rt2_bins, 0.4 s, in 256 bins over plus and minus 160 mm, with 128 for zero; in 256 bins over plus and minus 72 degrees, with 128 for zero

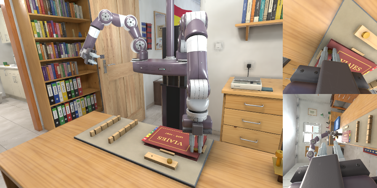R 412 -203 350, 32 94 -13, 26 -22 -94, 26. L 449 422 41, -1 0 -100, 46 -89 0, 16. Base. Camera 959 629 415, -71 -64 -29, -65 75 -6

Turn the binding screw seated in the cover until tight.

0 128 128 128 128 128 128 183 128 128 128 128 128 40 231 128 128 128
